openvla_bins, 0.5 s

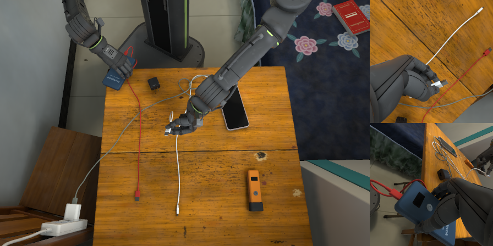R -232 -201 1010, -1 38 92, 91 40 -15, 63, tips 14 0 105, 16 76 106, 2 75 105, -11 76 102, -23 70 92. L -44 17 843, -90 24 38, -44 -46 -77, 1, tips 12 -30 103, 21 -43 104, 5 -44 104, -8 -37 47, -18 -35 43. Base. Camera 1551, 0 -34 -94

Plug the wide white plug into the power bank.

112 148 121 128 129 129 152 128 128 128 128 128 128 128 128 128 128 128 128 128 128 128 128 128 128 128 128 128 0 128 128 128 128 128 128 128 128 128 128 128 128 128 128 128 102 128 129
